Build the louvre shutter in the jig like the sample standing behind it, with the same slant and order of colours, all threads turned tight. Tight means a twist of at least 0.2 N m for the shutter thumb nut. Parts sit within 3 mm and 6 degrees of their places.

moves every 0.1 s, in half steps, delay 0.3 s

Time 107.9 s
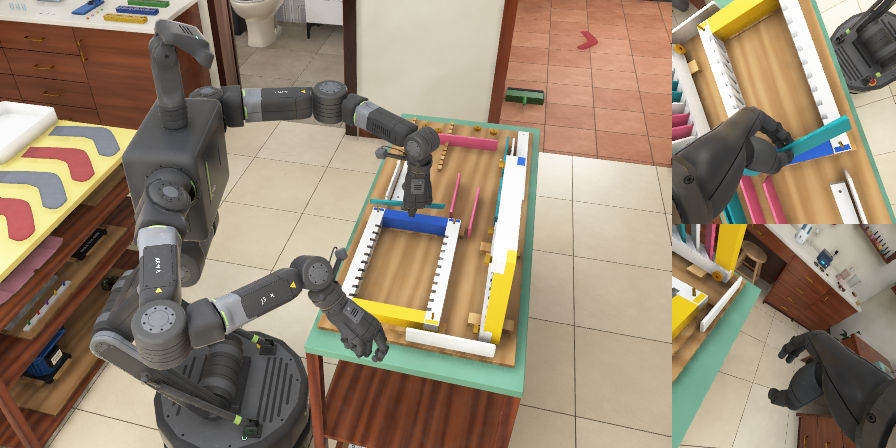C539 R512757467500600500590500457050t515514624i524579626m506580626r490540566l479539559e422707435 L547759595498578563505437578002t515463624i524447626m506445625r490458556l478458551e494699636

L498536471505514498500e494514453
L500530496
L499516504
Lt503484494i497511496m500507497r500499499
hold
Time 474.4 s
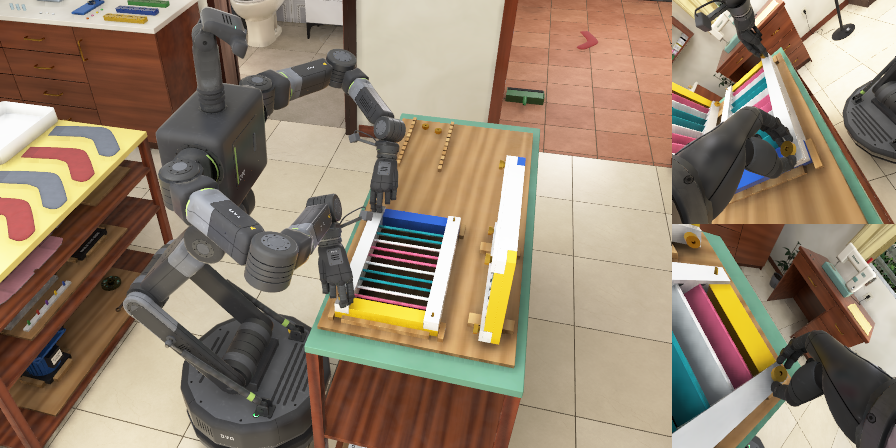C539 R501773522500600500524500403028t515525624i524568625m506568625r490540566l478539559e467704478 L528773615500600500519500598019t515471625i524437626m507437627r490460566l479461560e500706704

L499496497501558498500t502473489i497517494m500515494r500500497
L499496497501560498500r500500497l500500498e531504463
L496496499500560500500t498472488i498518494m500512495r500500497l500500498
L496496500500558500500t495472488l500500498
L495496502500540500500t492472488m500510496r500499497l500499498
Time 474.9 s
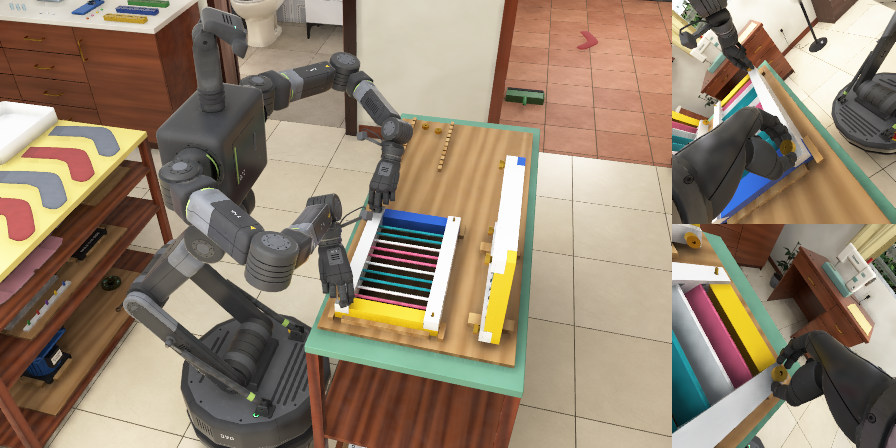C539 R501773522500600500524500403028t515525624i524568625m506568625r490540566l478539559e467704478 L528773615500600500543500590016t519468623i523435625m505438624r490460561l479460555e504708700

hold
L494496504502504501500
Lt493473488i498520493m501508496r500499499l500499499
hold
L492498503502510501500
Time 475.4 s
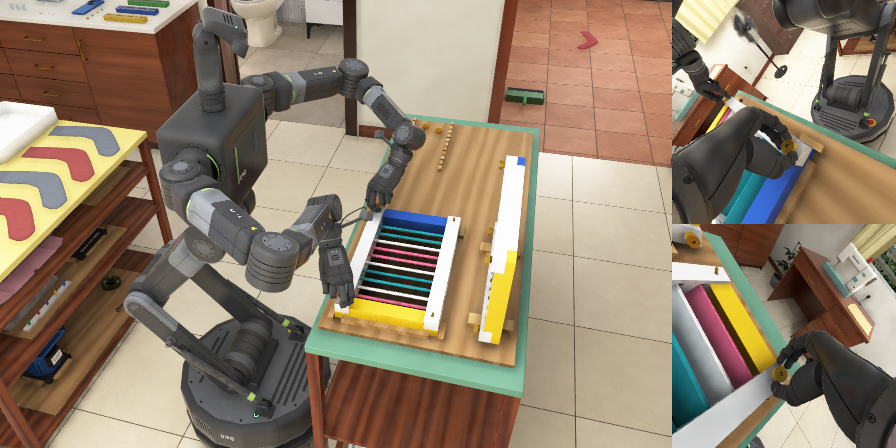C539 R501773522500600500524500403029t515525624i524568625m506568625r490540566l478539559e467703478 L528773614500600499573500569015t520467623i523434625m505441624r490459557l479460553e509709692

L492498503502528501500t494473488r499499499l500499499e514494480
L492498503500542500500
L492498503502548501500
L493498506502538501500t499472488i496523492m500510495r500499500
Lt507477491i496524492
Lt513480492i497519494m500509496
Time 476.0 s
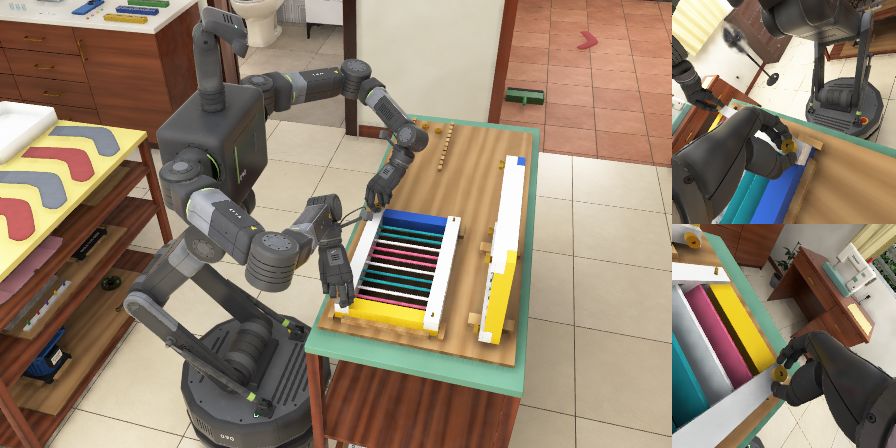C539 R501773522500600500524500403029t515525624i524568625m506568625r490540566l478539559e467703478 L529773614501600499582500557013t514466623i524434625m505442624r490458556l478458551e512708689

Rt500502500 Li498519493m500510495
L503502514503500499500t511488495
Lt511489496i498517494m499511495
Rt499502500 Lt509497500i499511496m499505498r500501502l500501501
Lt505513505i500501499m500495501r500501504l501502505
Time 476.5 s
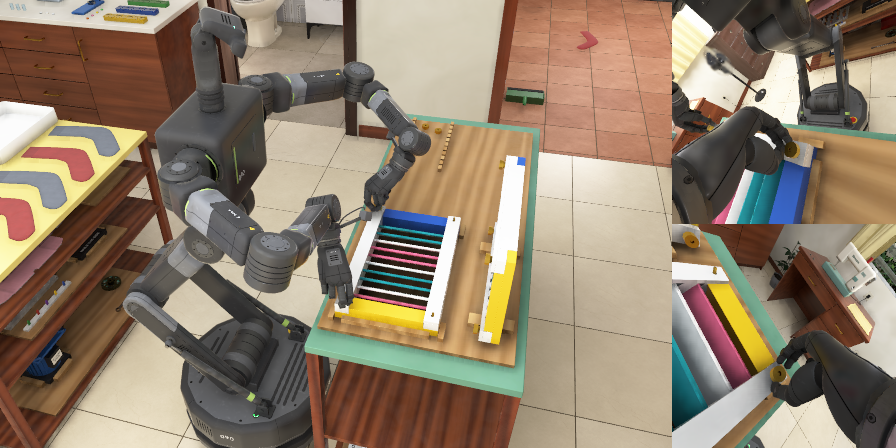C539 R501773522500600500524500403029t515524624i524568625m506568625r490540566l478539559e467703478 L527773613500600499591501542000t506449617i523439625m506445623r490457556l478458551e514709685

Rt500502500 Lt505525507i500494500m500488501r500502508l501503506
Lt506528508i500493500m500489501l501502506
Lt508532508i500493500
Lt513531507i500497500r500500502
Lt513524504r500500502l500500502
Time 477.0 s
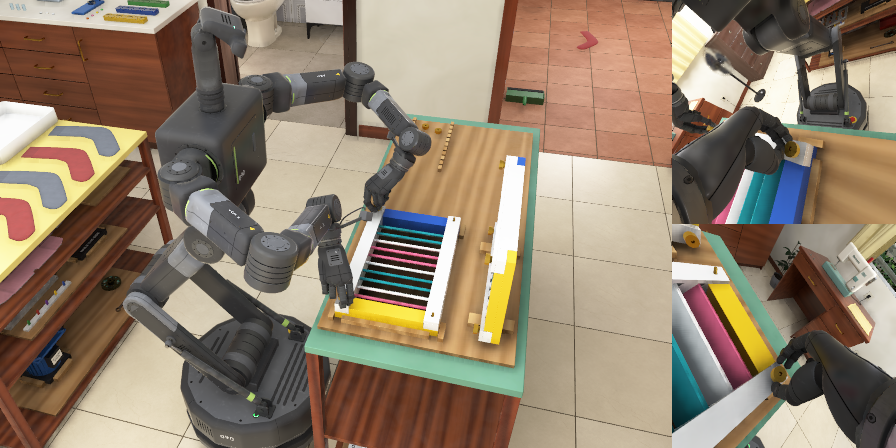C539 R501773522500600500524500403029t514525625i524568625m506568625r490540566l478539559e467703478 L527773613500600499591500542000t506450616i524437625m506439625r490459560l478460555e514709685

Lt504503501
Rt500499500 Lt498492499
Lt496489499
hold
hold
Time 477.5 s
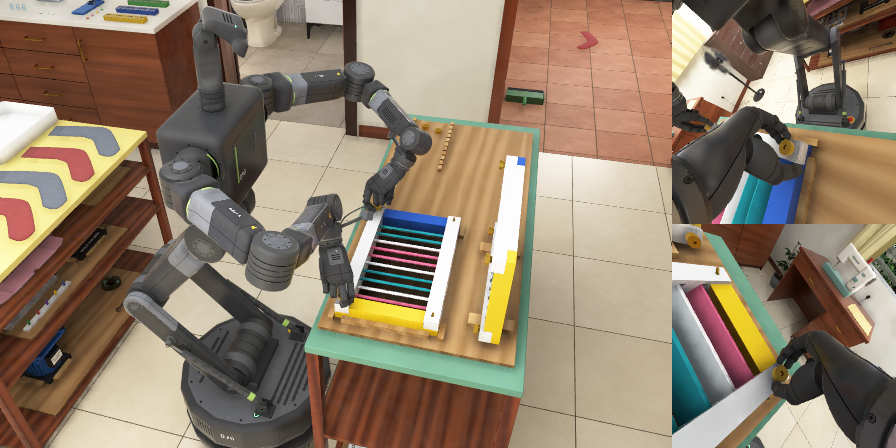C539 R501773523500600500524500403028t515526625i524568625m506568625r490540566l478539559e467703478 L528773615500600500591500542040t519486626i523431625m506431626r490460566l478461560e513709685

hold
R499478502t500498500i500503500m500503500e504474501 L498478499t500499500
R503460503500496500500t500495500i500506500m500506500e507450505 L499458502500496500500
R516454515500486500500e511450511 L503452508500486500500
R531464527500474500500e514466514 L507464515500474500500
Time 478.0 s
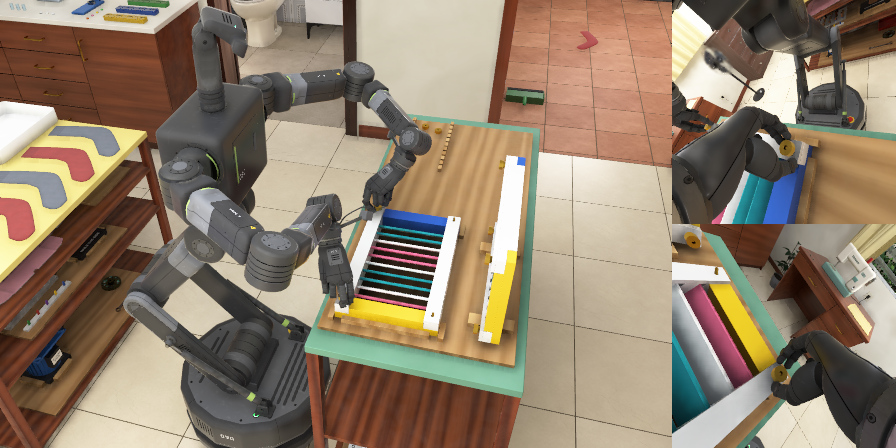C539 R501773522500600500524500403028t515525625i524568625m506568625r490540566l478539559e467703478 L528773615500600500591500542029t515476625i523431625m506431626r490459566l478461560e513709685

R545476534500466500500e518478520 L512478519500464500500
R552484537500462500500 L513490522500460500500
R553488540500460500500 L513492522500460500500
R552490539500460500500 L511494521500460500500
R550490538501460498500 L512494519500460500500
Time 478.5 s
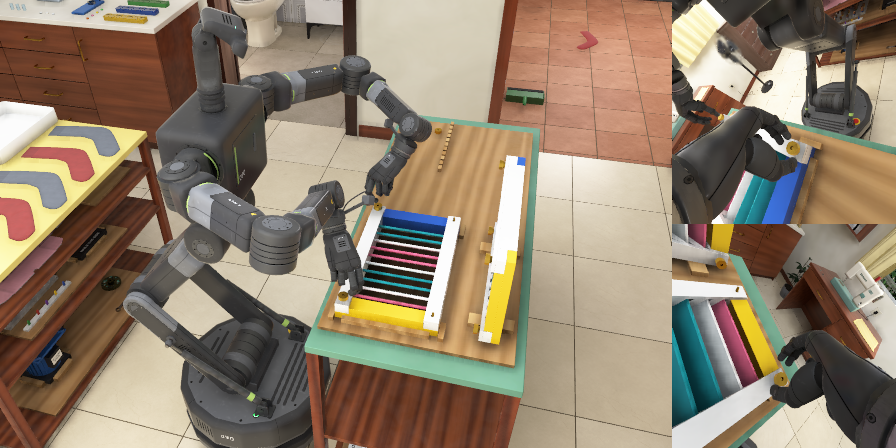C539 R507765527500600500539500408039t514520625i524574625m506574625r490540566l478539559e470694481 L530765617500600500583500556029t515475625i523431625m506431626r490459566l478461560e511705691

R550490536501460498500 L514494520500460500500
R550492536501460498500 L514494520500460500500e473490532
R552494537501462498500 L514494520500460500500e470488534
R552496539501462498500 L511494521500460500500
R552496539500460500500 L511494521500460500500
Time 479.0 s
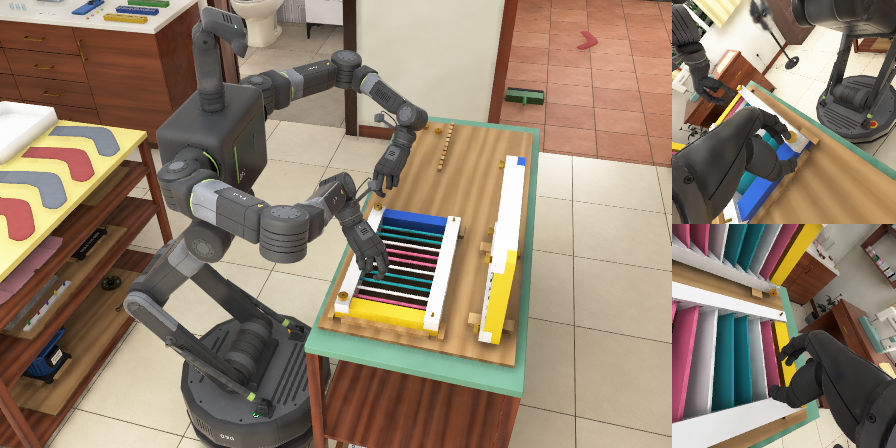C539 R520763536500600499568500426039t514520625i524574625m506574625r490540566l478539559e474692486 L533764623500600500559500581029t515475625i523431625m506431626r490459566l478461560e504705700

R550498536500460500500 L513494522500460500500
R550498536501460498500 L514492520500460500500
R549500536503462499500 L514494520501460498500
R550500536503462499500 L513494518501460498500
R550502536501460498500 L512494519500460500500
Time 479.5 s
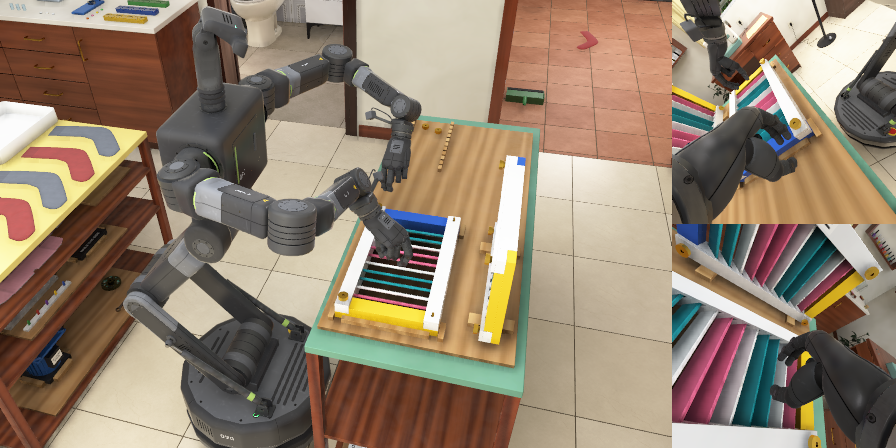C539 R534762546500600499588500453039t514520625i524574625m506574625r490540566l478539559e477691490 L537763628500600500527500596029t515475625i523431625m506431626r490459566l478461560e497703707

R550502536501460498500 L512492519498460499500
R550504538500460500500 L514492520498460499500
R550504536500462500500 L512494519500460500500
R550504536501462498500e520508533 L514494520500460500500
R552504537501460498500e519508535 L512494519500460500500
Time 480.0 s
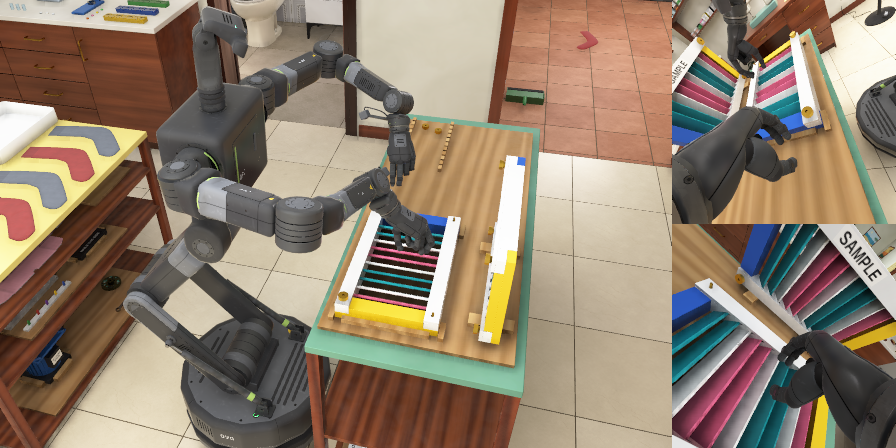C539 R547763556500600500599500486039t514520625i524574625m506574625r490540566l478539559e481694494 L541762634500600500493500600029t515475625i523431625m506431626r490459566l478461560e490702713

R550506536501460498500e520514538 L513492522501460498500
R550508538501460498500e520520542 L512492519501460498500
R549506536501462498500 L514492520500460500500
R544504532501466498500 L512494519500460500500
R534504524500474500500 L513494522500458500500
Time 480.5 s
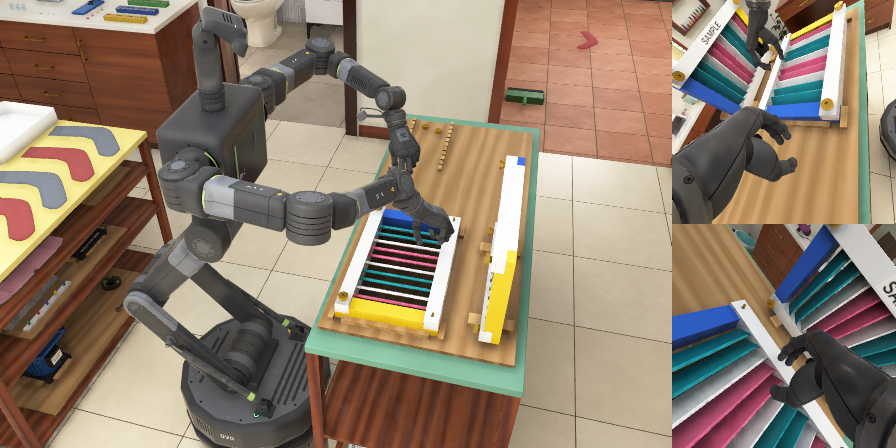C539 R560765565500600500598500519039t514520625i524574625m506574625r490540566l478539559e486696503 L545761639500600500459500591029t515475625i523431625m506431626r490459566l478461560e484701717

R521502517501482498500 L512494519500460500500
R508498507501490498500 L512492519500460500500
L512492519500460500500
R499498497 L512492519500460500500
L512494519502460501500
